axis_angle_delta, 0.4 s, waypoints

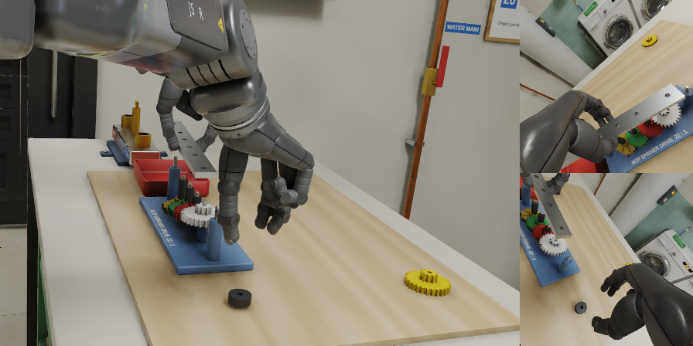R 441 -229 111, 0 0 -100, 87 49 0, 42, tips 15 18 125, 23 75 125, 6 75 125, -10 40 66, -22 39 60. L 438 32 134, 0 0 -100, -100 5 0, 23, tips 15 -28 124, 24 -65 126, 6 -66 125, -10 -43 56, -22 -42 51. Base. Camera 194 -827 355, 37 89 -28, 93 -36 10

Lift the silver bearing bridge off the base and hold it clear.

right position: 0.0 0.1 0.1; rotation: -0.32 -0.95 0.03 0.1; thumb: 0.0 0.1 0.0; index: 0.0 0.1 0.0; middle: 0.0 0.1 0.0; ring: 0.0 0.0 0.1; little: 0.0 0.0 0.0
left position: -0.5 9.5 1.7; rotation: -0.01 0.08 -1.00 5.9; gripper: 0.8; thumb: 0.2 -2.1 -0.6; index: -0.2 1.2 -0.4; middle: 0.0 0.9 -0.3; ring: 0.0 0.0 0.0; little: 0.0 0.0 0.0
base: 0.0 0.0 0.0
